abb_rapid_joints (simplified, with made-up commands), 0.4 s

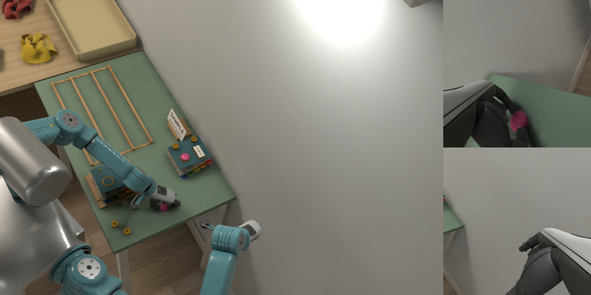R joints 74 83 -51 115 -107 77 -144, 468 -413 334, 0 0 -100, 100 -9 0, 72, tips 15 -12 123, 16 106 124, 6 44 74. L joints 71 8 -106 74 36 -39 56, 492 -57 -2, 0 0 -100, -77 64 0, 15, tips 17 -25 106, 18 -67 108, 7 -44 66. Torso joints 332. Base. Camera -103 -664 1665, 47 33 -82, 70 -70 12
T_ROB_R: MoveAbsJ [74.2,82.7,-50.9,115.0,-106.9,76.6,-143.5], v10, fine, tool0;
T_ROB_R: g_MoveTo 71.9;
T_ROB_R: Set_thumb [15.1,-12.3,123.0];
T_ROB_R: Set_index [15.5,105.5,123.8];
T_ROB_R: Set_middle [6.1,43.6,74.3];
T_ROB_L: MoveAbsJ [71.1,7.8,-106.1,74.5,36.3,-39.4,56.1], v10, fine, tool0;
T_ROB_L: g_MoveTo 15.1;
T_ROB_L: Set_thumb [17.3,-25.3,106.4];
T_ROB_L: Set_index [17.6,-67.3,108.0];
T_ROB_L: Set_middle [6.6,-43.6,66.3];
Set_torso [332.2];
Set_base [0.0,0.0,0.0];

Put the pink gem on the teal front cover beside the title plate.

T_ROB_R: MoveAbsJ [74.3,82.7,-50.9,115.1,-106.9,76.7,-143.5], v10, fine, tool0;
T_ROB_R: g_MoveTo 71.5;
T_ROB_R: Set_thumb [15.0,-12.0,123.1];
T_ROB_R: Set_index [15.7,105.6,124.2];
T_ROB_R: Set_middle [6.2,43.6,74.1];
T_ROB_L: MoveAbsJ [76.7,14.5,-106.4,87.5,37.8,-43.4,57.5], v150, fine, tool0;
T_ROB_L: g_MoveTo 11.2;
T_ROB_L: Set_thumb [17.3,-27.0,105.2];
T_ROB_L: Set_index [18.2,-63.4,106.8];
T_ROB_L: Set_middle [6.6,-44.0,65.2];
Set_base [0.0,0.1,0.0];
